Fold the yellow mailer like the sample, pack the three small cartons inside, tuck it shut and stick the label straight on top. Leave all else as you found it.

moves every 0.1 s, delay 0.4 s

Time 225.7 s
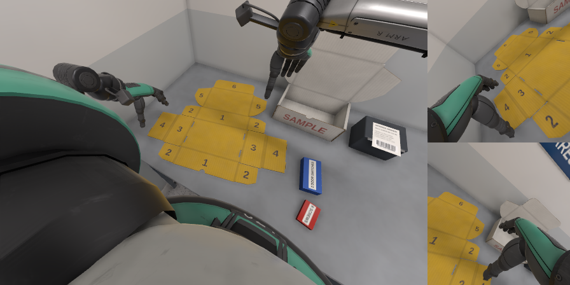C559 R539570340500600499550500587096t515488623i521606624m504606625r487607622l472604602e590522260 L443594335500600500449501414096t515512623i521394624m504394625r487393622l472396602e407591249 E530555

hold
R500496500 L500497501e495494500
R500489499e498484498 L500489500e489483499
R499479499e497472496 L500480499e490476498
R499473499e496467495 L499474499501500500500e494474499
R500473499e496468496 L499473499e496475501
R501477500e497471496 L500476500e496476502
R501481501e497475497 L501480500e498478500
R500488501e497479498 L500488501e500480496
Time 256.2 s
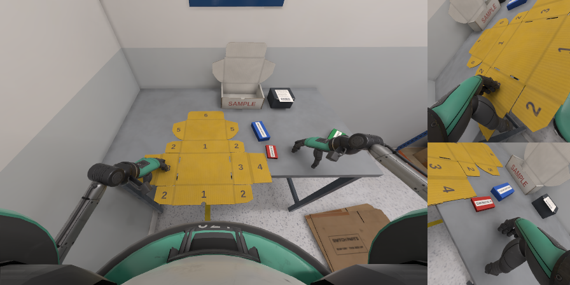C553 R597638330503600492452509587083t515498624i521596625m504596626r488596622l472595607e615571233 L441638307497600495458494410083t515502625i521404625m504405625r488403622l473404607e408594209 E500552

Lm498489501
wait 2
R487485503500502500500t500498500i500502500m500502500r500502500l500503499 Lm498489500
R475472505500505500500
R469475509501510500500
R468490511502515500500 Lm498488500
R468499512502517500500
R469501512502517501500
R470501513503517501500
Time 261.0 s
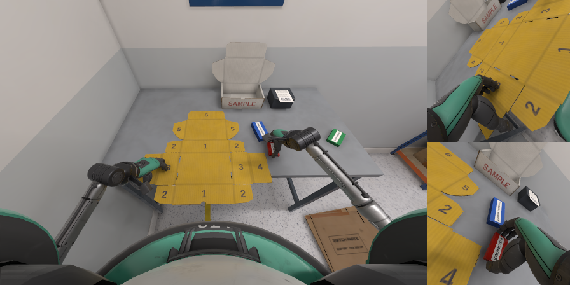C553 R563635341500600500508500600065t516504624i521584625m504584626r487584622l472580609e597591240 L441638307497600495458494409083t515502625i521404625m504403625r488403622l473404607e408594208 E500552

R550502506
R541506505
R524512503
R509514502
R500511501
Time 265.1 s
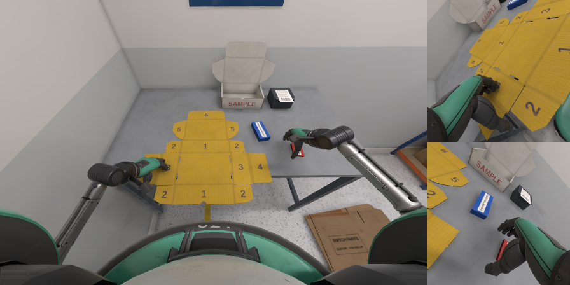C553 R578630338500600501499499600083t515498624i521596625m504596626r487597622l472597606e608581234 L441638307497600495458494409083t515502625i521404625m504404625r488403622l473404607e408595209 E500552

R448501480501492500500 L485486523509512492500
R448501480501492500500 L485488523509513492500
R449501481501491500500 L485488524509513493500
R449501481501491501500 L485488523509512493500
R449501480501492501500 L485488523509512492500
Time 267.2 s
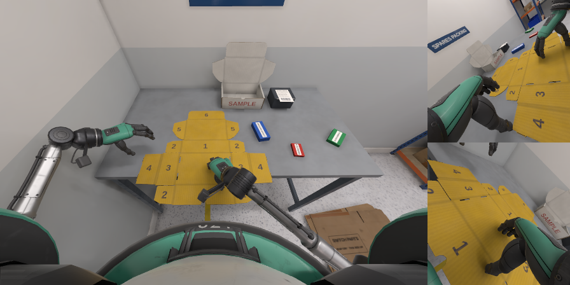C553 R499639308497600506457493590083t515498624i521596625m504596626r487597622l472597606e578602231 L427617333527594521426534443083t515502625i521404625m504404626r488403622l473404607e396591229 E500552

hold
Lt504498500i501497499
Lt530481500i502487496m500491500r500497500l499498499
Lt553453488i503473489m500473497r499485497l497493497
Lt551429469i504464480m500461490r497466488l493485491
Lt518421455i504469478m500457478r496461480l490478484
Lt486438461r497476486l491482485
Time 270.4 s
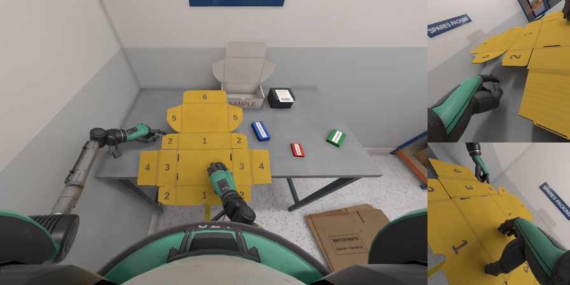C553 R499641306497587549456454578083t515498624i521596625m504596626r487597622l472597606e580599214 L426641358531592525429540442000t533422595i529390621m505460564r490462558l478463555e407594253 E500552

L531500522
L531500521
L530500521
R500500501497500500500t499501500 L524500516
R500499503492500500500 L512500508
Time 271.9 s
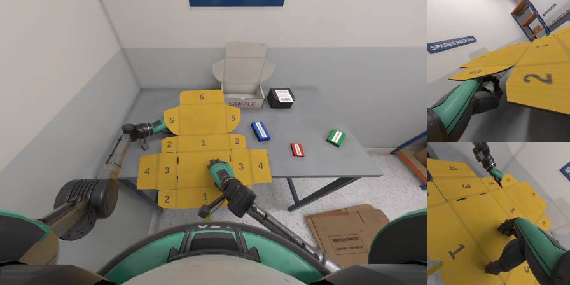C553 R499640307498598522456479587082t515498625i521596625m504594625r487597622l472597606e580601224 L453640374553578534434563458000t533422595i529390621m505460564r490462558l478463555e423591274 E500552

R501516502488500496500m499505502
hold
Rm500505502
Rm500506502
hold
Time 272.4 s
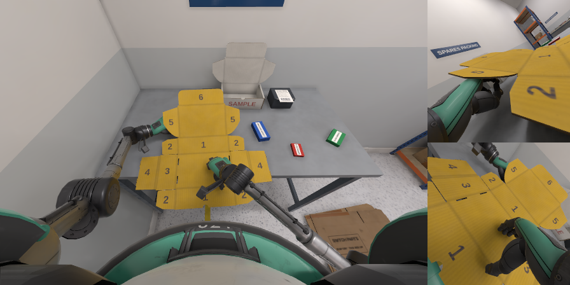C553 R499640308501600500456501590082t515498624i521596625m504594624r487597622l472597606e576603234 L454639373557573537438568461000t533422595i529390621m505460564r490462558l478463555e424591274 E500552

Rm500507502
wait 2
Rm500508502
Ri500499500m501508503
Rm501509503
hold
Rm500510502 L499496495500501500500
Ri500501500 L497488485500504499500
Rm500511502 L496483477501506498500
L496480474501507497500
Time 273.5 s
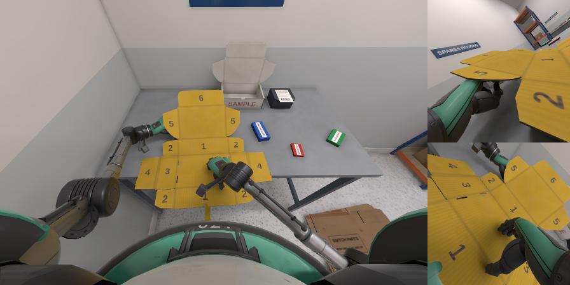C553 R499640308501600499456501590082t515498624i521595625m504594625r487597622l472597606e575603235 L454639374557573537438568461000t533422595i529390621m505460564r490462558l478463555e424591274 E500552

Rm500512501 L497481474501508498500
L500483474501509498500
Rm501512501 L503486473501511498500
L505489472500512499500
Rm501512500 L508493472499512500500
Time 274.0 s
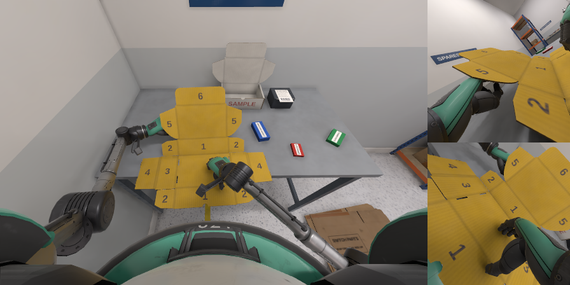C553 R499640308501600499456501590082t515498624i521596625m504594626r487597622l472597606e575603235 L453633365561572533437570466000t533422595i529390621m505460564r490462558l478463555e421595266 E500552

Rm501513500 L510497472499512501500
L511500471499511502500
L511504471499510504500
L510509472498508508500
Rm500513500 L506513476498505512500t501500500
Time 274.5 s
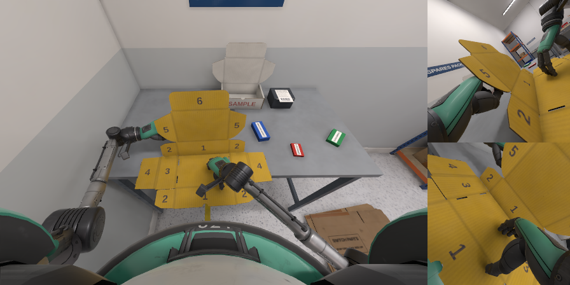C553 R499640308501600499456501590082t515498624i521596625m504595626r487597622l472597606e575603235 L455626350568570522433571479000t533422595i529390621m505460564r490462558l478463555e417598258 E500552

L503516480497502516500
Rm500513501 L502516486497501518500e486498485
Rm500513501 L502516489497500518500
L502517490497500517500t500501502
Rm501513501 L502516491498500513500
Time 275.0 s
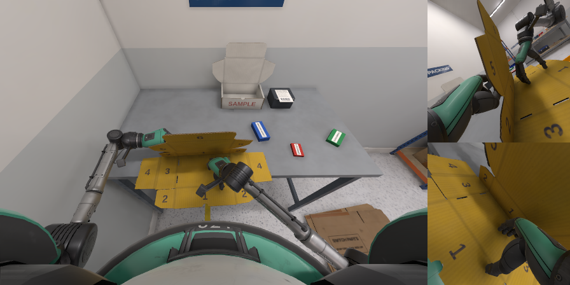C553 R499640308501600499456501590083t515498624i521596625m504595625r487597622l472597606e575603235 L459628335562578510423562489000t532422594i529390621m505460564r490462558l478463555e414599249 E500552

L502512494499500507500
R501511501495500498500 Lt502504505
Rm502509502 Lt503505506
Rm502508502r500500499 Lt503506506
Lt504507507
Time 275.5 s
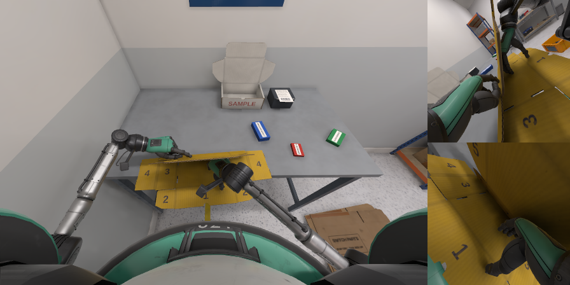C553 R499640308501600499456501590085t515498624i521596625m503599624r487596622l472597606e575603234 L459635328537593506408537487000t531419591i529390621m505460564r490462558l478463555e409598244 E500552

Rm502507502 Li501502501
Rm502506502 Lt505508508
Rr500503500 Lt505509508
Rm503505502 Lt505509509
Rr500503499 Li500502501
Rm503503502r500503499 Lt504509509
Rr499503499
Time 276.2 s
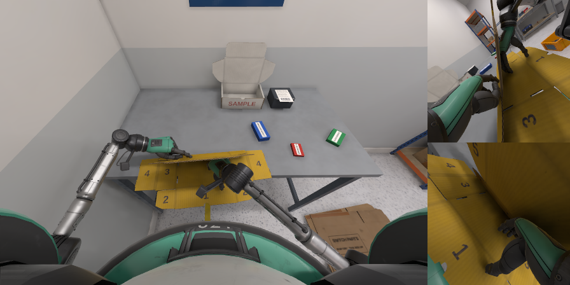C553 R499640308501600500456500590085t515498624i521596625m503599625r488594622l472597606e575603234 L459635328536593506408536486000t532419592i529390621m505460564r490462558l478463555e409598244 E500552

Rm502502502 Lt504510509
Rm502501502
Rm502500502 L497506504i501500500
Rr499504499 L490500515501499501500
Rm502499502 L479498523501497501500t503510509i500500499
Rm502499502r500501500 L468500524501496500500t501507506
Rm502499502r500498501 L462504520501495500500t500505503i499499500
Rm501499502 L461508516501496500500t499500500i500499500
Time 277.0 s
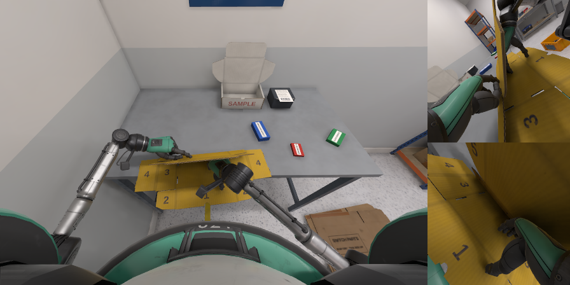C553 R499640308501600500456500590085t515498624i521596625m504600625r488596622l472597606e575603234 L459635329535593505408536486000t534421594i529391622m505460564r490462558l478463555e409598245 E500552

L463512515500497500500t499498499
L464516516500498500500t498496498
Rm501499502 L467513509500497500500t498496497
L470505497500495501500t498495495
R501512498m501499502 L481495484500494501500t499495495
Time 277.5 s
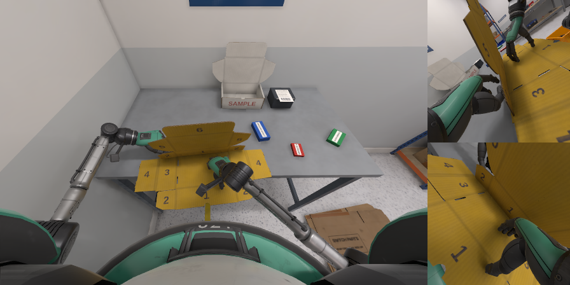C553 R499639309501600499456501590084t515498624i521596625m504597625r487597622l472597606e575603235 L444636338534594507408535481000t535431602i529390621m505460564r490462558l478463555e406595251 E500552

Rm501499502 L498488476501494500500
L512486474501494500500t500498498
L521487476500494500500
L527490481499493500500
L531493486500492500500i500498499
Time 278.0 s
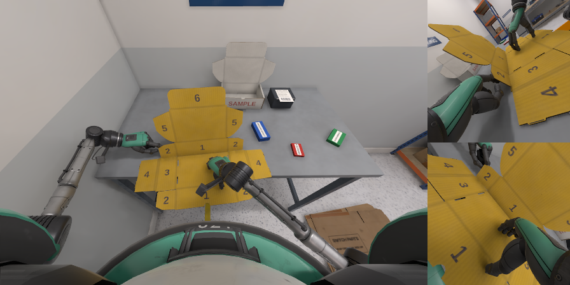C553 R499640309501600499456501590083t515498624i521596625m504596625r487597622l472597606e575603235 L429640339533594510410535474000t533424597i529390621m505460564r490462558l478463555e403593251 E500552

L534497492500491499500
L534501498500490499500i501496499
L533506504500490500500
Rm501498502 L529510510500490500500
L521509511500493500500i501498499
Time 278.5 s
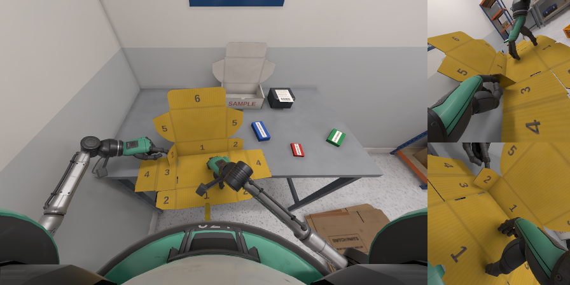C553 R499640309501600499456501590083t515498624i521596625m504596625r487597622l472597606e575603235 L441633327531594515414535462000t533422595i528392622m505460564r490462558l478463555e404597231 E500552

L511505508
L502502504500499500500
L500501501
Li500501500
hold
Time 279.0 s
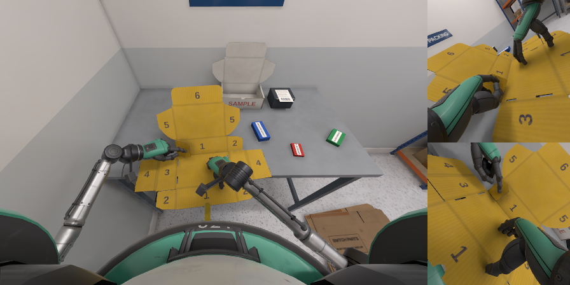C553 R499640309501600499456501590083t515498624i521596625m504597625r487597622l472597606e575603235 L454636330529594519421535449000t533422595i529389621m505460564r490462558l478463555e410600229 E500552

hold
Li499501501
Rm500497502
L499501502
Li499501500
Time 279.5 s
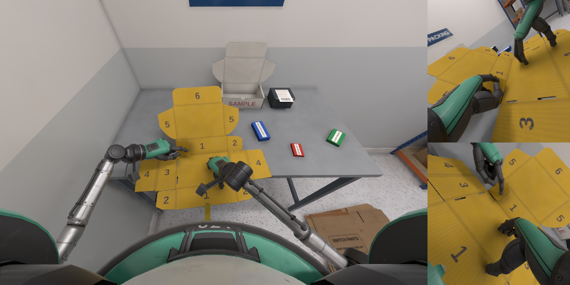C553 R499640309501600499456501590083t515498624i521596625m504597625r487597622l472597606e575603235 L455636330529594520422535449000t533422595i529389621m505460564r490462558l478463555e411600229 E500552

hold
Rm501497502 Li499501500
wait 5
L496503479501498498500
R501509498t500505500i500497500m501496501r500497500l500498501 L493505457502497497500
R501495499495497498500t500510500i500491500m500491500r500492500l501493503 L492507444503496496500i500501501e506489437
R501481501496494498500t500514500i500488500m500487500r500488500l501489503 L494505444503496495500i501500500e512486438
R500479508498489500500t500513500i500488500m500488500r500488500l500489502 L497505444504496494500e517482440
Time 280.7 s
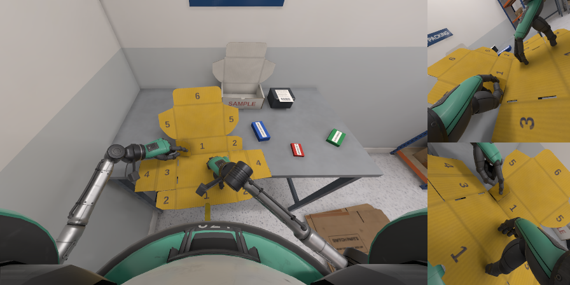C553 R499640309501600499456501590083t515498624i521596625m504596625r487597622l472597606e575603235 L455636330529594520422535449000t533422595i528390621m505460564r490462558l478463555e411600229 E500552

R500489511499484501500t500512500i500488500m500489500r500488500l500489500 L500504445504497494500e520478443
R499498512500481501500t500510500i500488500m500488500r500488500l500490500 L502504444505497494500
R499500512500481501500t500505500i500493500m500492500r500492500l500495500 L502504444505497493500
R499500512500481501500t501509499i500495499m500498499r500495500l500495500 L502505444505498493500e518466457
R499500512501481502500t500499500i500498500m500499500l500499500 L502508446505498493500e508466466
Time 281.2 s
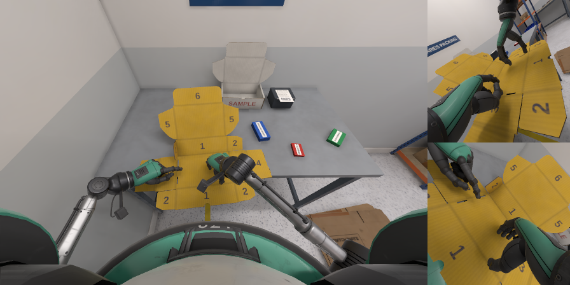C553 R499634309502600496448504586057t515512624i521584625m504584625r487585622l473585610e576603239 L452638305535590527429544446000t533422595i529391621m505460564r490462558l478463555e415594200 E500552

R498500512501481502500t500502500i500497500m500497500r500497500l500497500 L501521455505499494500e502478481
R499500512500482501500t501512498i500493499m500496500 L501536467504501494500e497496497
R498499512500482501500t500500501i500499500m500499500l500499500 L500547482503503496500e495514513
R498500512500481501500t500506499i500496500m500498500l500499500 L499549493502503497500e498524521
R499500512501481502500t499495501i500503501m500499500 L500533499
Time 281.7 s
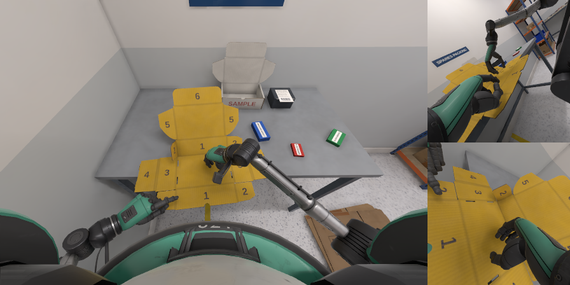C553 R498634315502600497423503563034t515523624i521572625m504574625r487573622l473575609e580599249 L452640278543583537437556447000t533422595i529390621m505460564r490462558l478463555e425579176 E500552

R499500512501481502500
R499500511501481501500
R499499511501481501500
R499500512500481501500
R499503512500482501500
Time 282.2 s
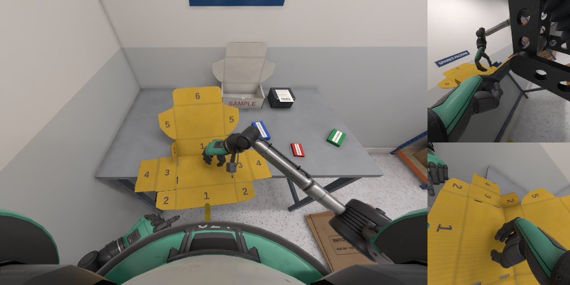C553 R498634321501600499406501534026t515528624i521567625m504570625r487570622l473573609e581595259 L453660268550577540440564451000t533422595i529390621m505460564r490462558l478463555e425583180 E500552

R498510509500486501500
R499516505501491501500
R500521502
R501521500
R501514499
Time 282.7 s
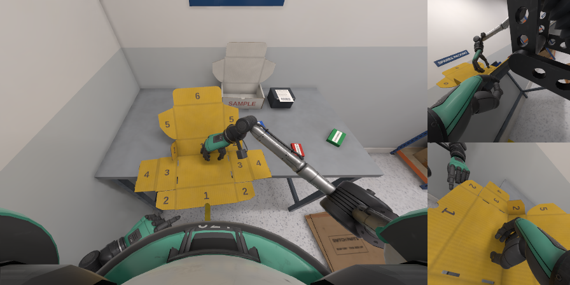C553 R497634327499600499400499501031t515524624i521570626m504570625r487570622l473573609e578591269 L453660268549577540440563451000t533422595i529390621m505460564r490462558l478463555e425583181 E500552

hold
R501513499
hold
Rt500500501
hold
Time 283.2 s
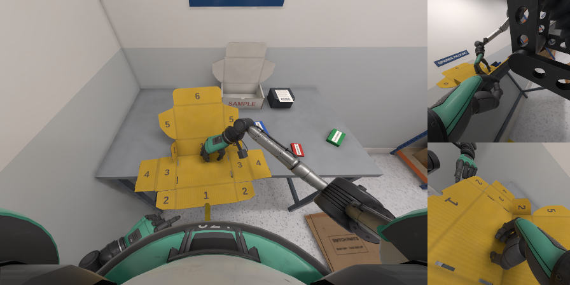C553 R496640330498600501400498493031t515524624i521570626m504570625r487570622l473573609e575591271 L453660269549577540440563451000t533422595i529390621m505460564r490462558l478463555e424584181 E500552

hold
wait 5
Rt499499501 Le490497501
Le475492503
L499500502e464489506
Le462488509
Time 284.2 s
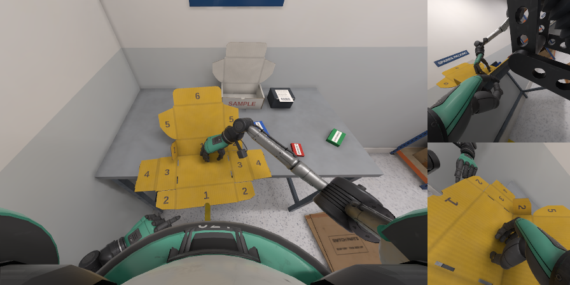C553 R496640330499600501400499493031t515524624i521570625m504570625r487570622l473573609e575591271 L453660269549577540440563451000t533422595i529390621m505460564r490462558l478463555e424584181 E500552

Ri500499500 Le464488511
Rt499499501 Le466488513
Le468489515
L499500502e471490517
L500500503e474491517
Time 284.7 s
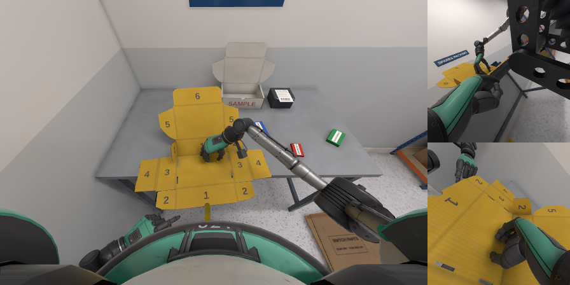C553 R496640330499600501400499493031t515524624i521570625m504570625r487570622l473573609e575591271 L453660269549577540440563451000t533422595i529390621m505460564r490462558l478463555e412580184 E500552

Ri500500499 L504498512500501501500e487499514
Ri500501500 L510496524e501509509
Ri500501500 L513489527500500500500e506509503
L513482522499499500500e505504498
L511473513498497502500e503493488
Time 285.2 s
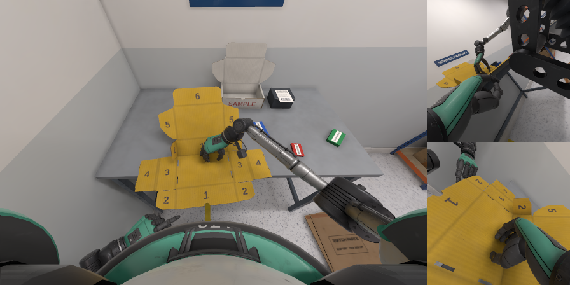C553 R496640330499600501400499493031t515524625i521569625m504570625r487570622l473573609e575591271 L453660269550577539440563451000t533422595i529390621m505460564r490462558l478463555e396574192 E500552

L511466508497494504500e501484483
Rt501500501 L511463509495493506500i499498499e490477489
Rt503499501 L510462514493493508500i499496499
L509465520491493509500l501500500
R502513498498500501500t506496501 L508468525490494509500
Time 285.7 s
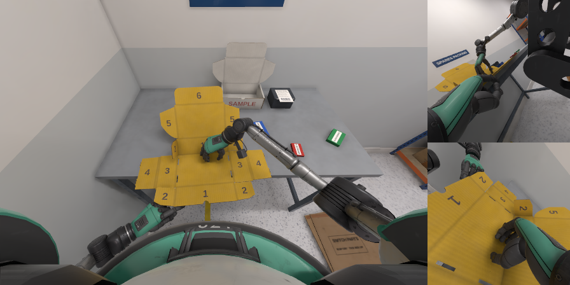C553 R496640330499600501400499493032t513523625i521570625m504570625r487570622l473573609e575591272 L458654278548578539440562450000t533422595i529392622m505460564r490463558l478463555e398576192 E500552

Rt507496501 L507475527490495509500i498494498
R499501503500500500500t508496501 L498502503499500500500i498494498 B500500499
Rt510492502 Li498494497
Rt508493501 Li498494497
Li499493497
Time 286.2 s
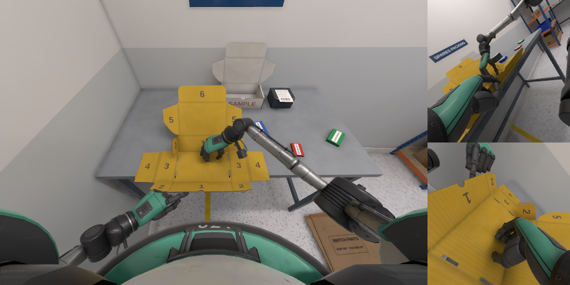C553 R496640330499600502400499493029t510526624i521570625m504570625r487570622l473573609e574591272 L462637284533588534439548436000t533422595i530395623m505460564r490462558l478463555e383564199 E500552

Li500494498
Li500494498
Rt504497501 Li501496498
Ri500501501
Rt503497501 L498500500
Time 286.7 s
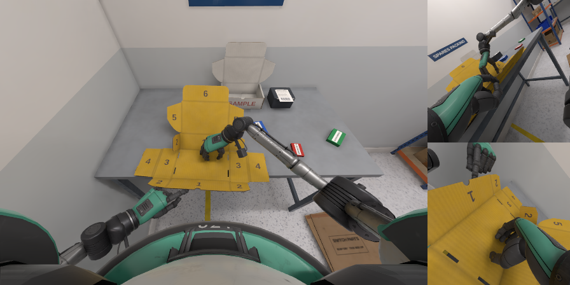C553 R496639330499600503400499493031t516523624i521570625m504570625r487570622l473573609e574591271 L462637284533588534439547436000t533422595i527391621m505460564r490462558l478463554e383564198 E500552

Li500497499e504502495
Li500497499
Rt502498500 Le507504492
Rt501500500 Li500498499e509505490
Ri500502500 L500500500i500498499e513507486
Rt501501500 Le518509483
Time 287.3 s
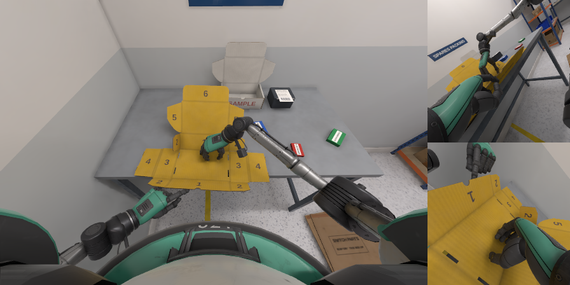C553 R496639330499600502400499493032t517522625i521569626m504570625r487570622l473573609e574591271 L462637283533588533439547436000t533422595i529389621m505460564r490462558l478463554e384564197 E500552

Rt501501500i500502500 L501500500i500498499e525512478
Rt501501500i500502500 Le533514475
Rt500502500 Le540516474
Li500497499e546517475
L501500500e550517478
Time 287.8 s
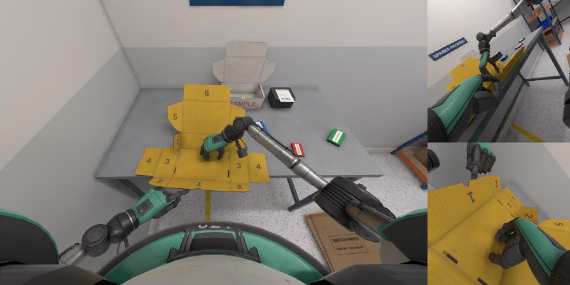C553 R496639330499600502400499493033t516521625i521569626m504570625r487570622l473573609e575591271 L462637283533588534439547436000t533422595i529390621m505460564r490462558l478463554e389566192 E500552

R500504499t500502499 Le553516482
Rt500503499 L501499500i500496499e555515487
Le556514492
Rt500502500 L500500500499500499500e546511497
Rt500505499i500498500 Le525506500
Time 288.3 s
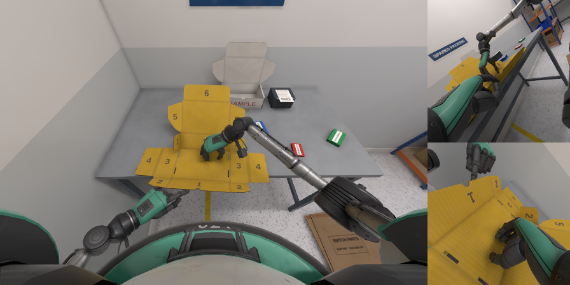C553 R496639330499600502400499493033t515522625i521571625m504570625r487570622l473573609e575591271 L462637284533588534439547436000t533422595i529391621m505460564r490462558l478463554e416576178 E500552

Rt500510498i500495499m500498499 Li500496498
Rt501513497i500493498m500497499 L500499501
Rt500496501i501500500m500501501
hold
Ri500503502 Li499498499
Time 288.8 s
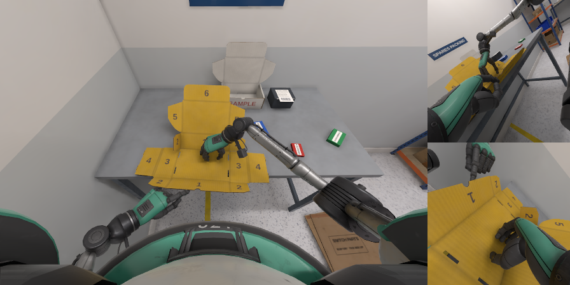C553 R496639330498600502400499493032t515524624i521571625m504570625r487570622l473573609e574591271 L462638283533588533439547436000t533422595i529390622m505460564r490462558l478463554e433580176 E500552

R502505499t499493502i500503502
R501507499t499494501i500504501 Li499498499
R501510499t500495501
R501512499t500494501
Rt500494501i500503501
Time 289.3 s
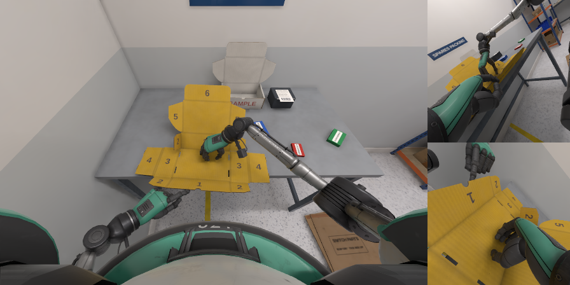C553 R496639330498600502400498493026t515528623i521568625m504570626r487570622l473573609e575591271 L462637283533588533439547436000t533422595i529389621m505460564r490462558l478463554e433580176 E500552

R502511499t500494501
L500500502500500500500
Rt501494502
Rt501493502i501504501
R501511500t501493501i501505500 L499500502 B500499499
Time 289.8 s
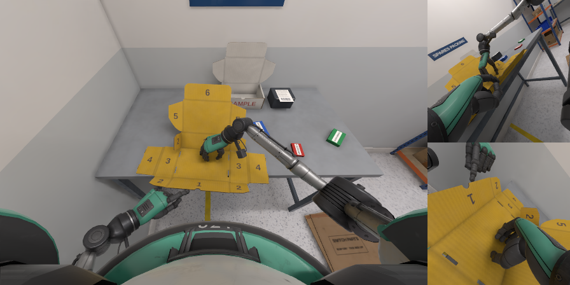C553 R496640331499600503400499493029t515526624i521569625m504570626r487570622l473573609e574591272 L462637284533588533439547436000t533422595i529391621m505460564r490462558l478463554e433580176 E500552

R498512500 L496500502i500496499 B500497498
R495511500499500500500t500492501 L493499502500499500500 B499495497
R492511500499499500500 L491499502 B499492497
R489511500i500503501 L489499502500498500500i498497499 B498490496
R486511500499499500500 L486500502 B498487494
R485511501 L484500502500498500500i498496499 B498486493
R483511501499499500500i500502501 L483500502 B498485493
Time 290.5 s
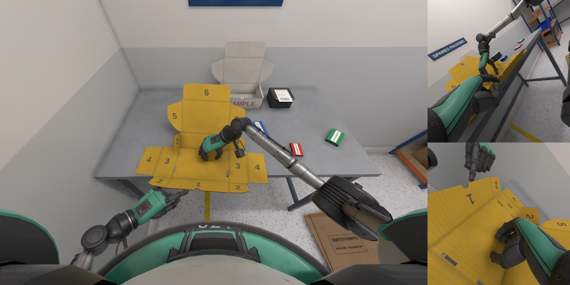C553 R494640331499600502400499493031t515524624i522571625m504570626r487570622l473573609e573591272 L461637284533588534439547436000t533422595i530390621m505460564r490462558l478463554e433580176 E500552

R482511501499499500500 L483500502499498500500i498495498 B498485493
R482511501500499500500t500492502 L481500502499498500500i498496498 B497484492
R482511501500499500500 L482500502500498500500i499495497 B497484492
R483512501i499502500 L483500502500498500500 B498485493
R485512500499499500500t501492501 L484500501i499496498 B498486494
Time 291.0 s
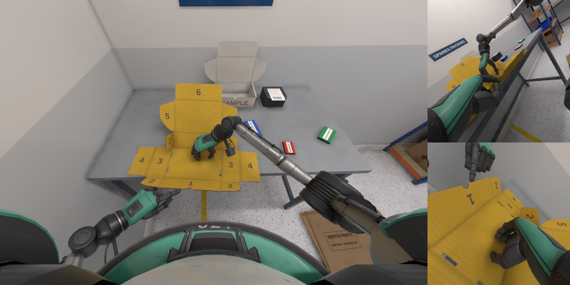C553 R485640332499600502400499491031t515524624i521571626m504570626r487570622l473573609e566591276 L453637284532588535440547435000t533422595i529390622m505460564r490462558l478463554e431580176 E500552

R487512501499499500500t501491501i500501500 L486500502499498500500i499497498 B498488494
R490512500499499500500i500498500 L488500502 B498490495
R493512499t501491501 L491500501i499497499 B499492496
R497512500 L493500502500499500500i499498499 B499494498
R501512500t502491501i501498499
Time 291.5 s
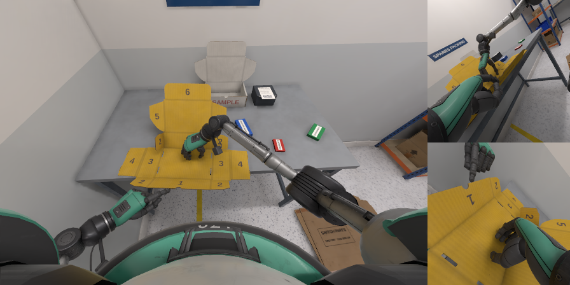C553 R474640332499600502401499488031t514525625i520572626m504570626r487570622l473573609e557589279 L443637283531588535442547434000t533422595i528390621m505460564r490462558l478463554e428580177 E500552

hold
Ri501497499 Li499498500
Ri500499500
R504511499499500500500t503490502i500501501 Li499498500
Li499496499
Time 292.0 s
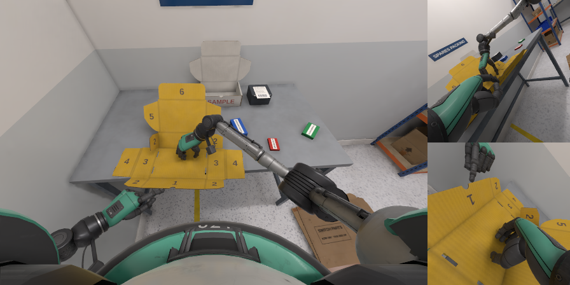C553 R470640333498600502401499487031t514525624i521571626m504570626r487570622l473573609e553589280 L440637284531588536443547433000t533422595i528391621m505460564r490462558l478463554e427580177 E500552

R504511500499500500500i500501500
hold
hold
Rt503490501
Li499496498
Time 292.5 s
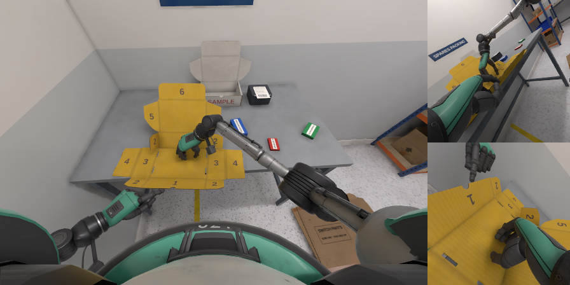C553 R470640332499600502401499487030t514524624i521569626m504570626r487570622l473573609e554589280 L440637284531588536443547433000t533422595i529391622m505460564r490462558l478463554e428580177 E500552

R500500501500500500500 L500500501500500500500
Rt503490501
R500501501
hold
Rt500499501
Rt500501501
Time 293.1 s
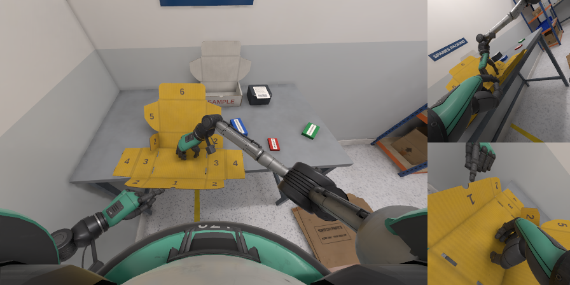C553 R470640333500600502401500486033t515521625i521570625m504570626r487570622l473573609e553589280 L440637283531588536443547433000t533422595i529390621m505460564r490462558l478463554e428580177 E500552

Rt499505500 Li500502501
Rt499507499 Li501503501
Rt498508498
Rt498508498
Rt498506499
